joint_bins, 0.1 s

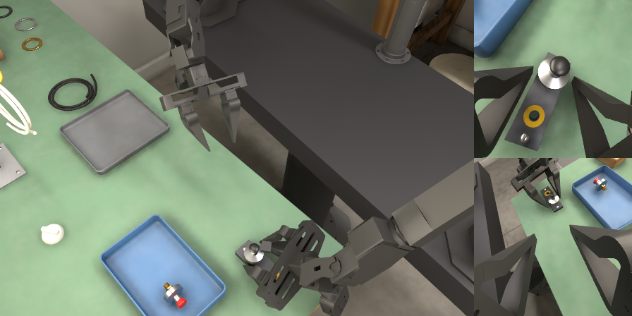R joints 53 25 89 38 28 127, 367 38 148, 17 71 -69, 98 -22 1, 46. L joints 22 23 123 83 33 58, 411 207 17, 18 -66 -73, -95 -30 4, 53. Camera 626 416 706, -37 -47 -80, -79 61 1

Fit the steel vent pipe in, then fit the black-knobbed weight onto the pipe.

128 128 128 128 128 128 176 125 124 130 125 129 129 220
